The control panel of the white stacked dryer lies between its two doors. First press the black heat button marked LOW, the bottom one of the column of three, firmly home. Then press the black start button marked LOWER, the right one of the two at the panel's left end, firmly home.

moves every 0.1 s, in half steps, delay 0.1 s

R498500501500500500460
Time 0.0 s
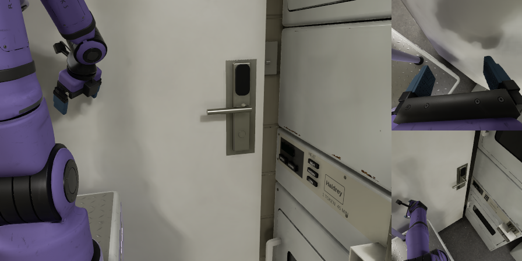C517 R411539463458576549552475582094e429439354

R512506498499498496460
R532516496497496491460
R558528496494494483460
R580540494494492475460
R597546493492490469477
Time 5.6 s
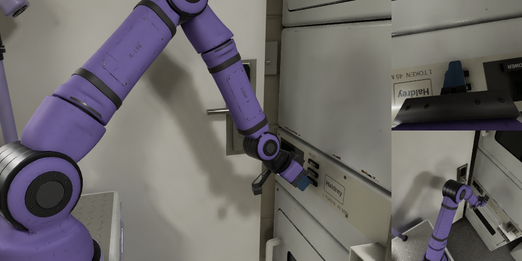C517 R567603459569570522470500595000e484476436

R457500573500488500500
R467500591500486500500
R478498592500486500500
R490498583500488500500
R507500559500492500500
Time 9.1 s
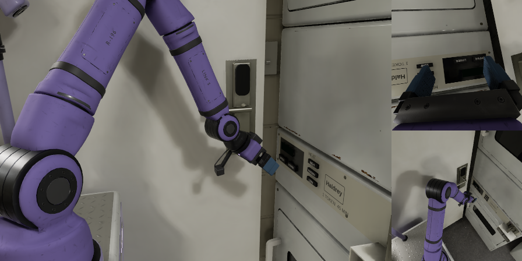C517 R542593475565569532456500590094e466466436

done
